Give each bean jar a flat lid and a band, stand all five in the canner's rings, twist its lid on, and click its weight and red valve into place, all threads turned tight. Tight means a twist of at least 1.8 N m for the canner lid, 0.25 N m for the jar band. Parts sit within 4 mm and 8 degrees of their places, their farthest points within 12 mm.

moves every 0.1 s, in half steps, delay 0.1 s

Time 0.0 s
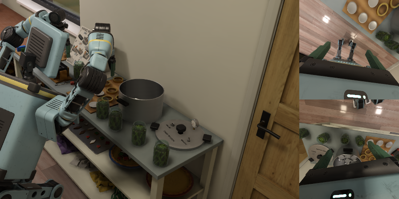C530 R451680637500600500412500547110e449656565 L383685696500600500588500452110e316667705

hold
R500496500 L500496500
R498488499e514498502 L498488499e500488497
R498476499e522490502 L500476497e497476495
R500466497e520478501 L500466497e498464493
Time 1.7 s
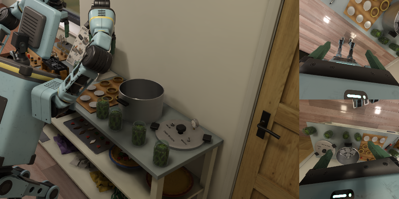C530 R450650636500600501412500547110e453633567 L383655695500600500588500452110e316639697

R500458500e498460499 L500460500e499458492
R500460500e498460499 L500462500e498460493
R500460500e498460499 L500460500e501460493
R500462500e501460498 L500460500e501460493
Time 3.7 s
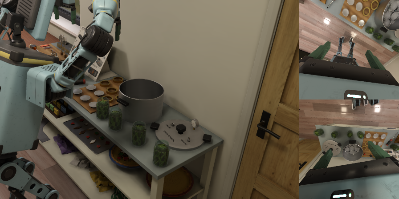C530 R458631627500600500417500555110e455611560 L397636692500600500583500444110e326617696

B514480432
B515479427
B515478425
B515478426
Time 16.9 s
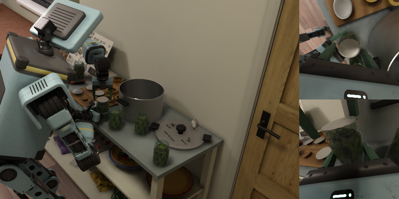C530 R449758670556522580582500443075e444750554 L446739668500600500599500516080e398663725

L498466531
L495458559e451476523
L494462585
L492478602
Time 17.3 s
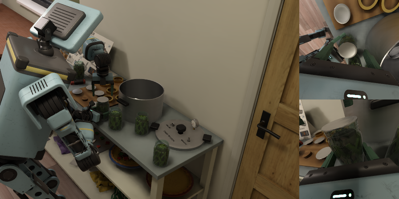C530 R449758670556522580582500443075e444750554 L445733675500600500599500516092e393660728

L492496607
L490512608
L492520607e449512517
L490528606
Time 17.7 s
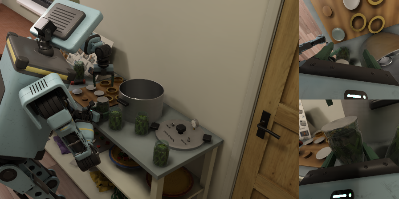C530 R449758670556522580582500443075e444750554 L444731697500600499599500515092e378662734

L492532604
L492536604
L494536603
L492536602
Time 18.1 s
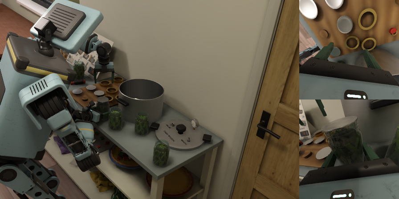C530 R449758670556522580582500443075e444750554 L442738720500600499599500515092e369666737

L492538602e491514502
L492538602e498514501
L494536603503500500500e507514499
L491540600
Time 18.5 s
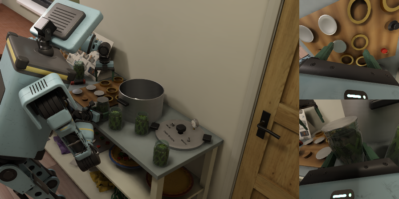C530 R449758670556522580582500443075e444750554 L440746742500600499599500516092e366670738

L494534595
L493530577
L497518555
L499508527
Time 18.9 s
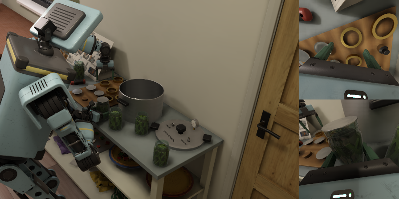C530 R449758670556522580582500443075e444750554 L438754762500600500599501516092e370675737

L499504508
L500500500500500500500
hold
L502502499
L500518500
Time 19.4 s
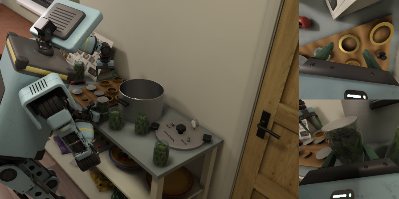C530 R449758670556522580582500443075e444750554 L438755766500600500599500516092e371676737

L500538500
L500548500
L500542500
L500526500
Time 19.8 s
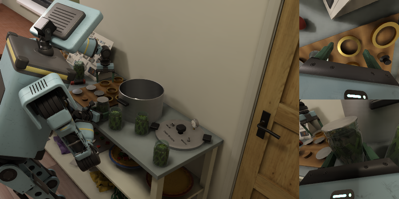C530 R449758670556522580582500443075e444750554 L438762766500600500599500515092e373679736

hold
L500500500
L500498500500500500471e500492500
hold
